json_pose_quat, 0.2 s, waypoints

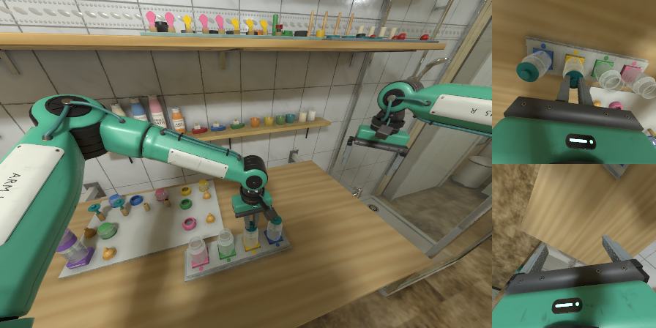R 581 -364 1168, 0 0 -100, 47 88 0, 110. L 486 -7 999, 0 0 -100, -32 95 0, 16. Base. Camera 144 1 1459, 83 2 -55, 3 -100 0
{"right": {"position": [0.581, -0.364, 1.168], "rotation": [0.001, -0.242, -0.970, -0.001], "gripper": 0.110}, "left": {"position": [0.486, -0.007, 0.999], "rotation": [0.001, 0.163, -0.987, -0.002], "gripper": 0.016}, "base": [0.000, 0.000, 0.000]}

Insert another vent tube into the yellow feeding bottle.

{"right": {"rotation": [0.001, -0.242, -0.970, 0.000]}, "left": {"rotation": [0.003, 0.170, -0.985, 0.001], "gripper": 0.034}, "base": [0.001, 0.000, 0.000]}
